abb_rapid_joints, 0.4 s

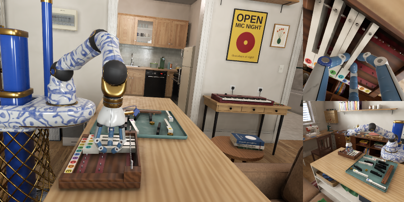R joints 38 57 -41 69 36 72 11, 348 -481 905, -3 8 -100, -1 -100 -8, 19, tips 0 -18 146, 15 9 146, -15 9 146. Torso joints 529. Base. Camera 383 -1099 1209, 14 97 -22, 99 -13 8
MoveAbsJ [38.1,56.8,-40.8,69.0,35.6,71.7,11.3], vmax, fine, tool0;
g_MoveTo 19.2;
Set_thumb [0.0,-17.9,146.2];
Set_index [14.7,9.4,146.4];
Set_middle [-14.7,9.3,146.2];
Set_torso [529.3];
Set_base [0.0,0.0,0.0];

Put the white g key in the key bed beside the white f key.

MoveAbsJ [38.0,56.8,-40.8,69.1,35.6,71.7,11.3], vmax, fine, tool0;
g_MoveTo 26.6;
Set_thumb [0.0,-22.2,146.9];
Set_index [17.8,10.0,146.4];
Set_middle [-19.7,10.3,147.2];
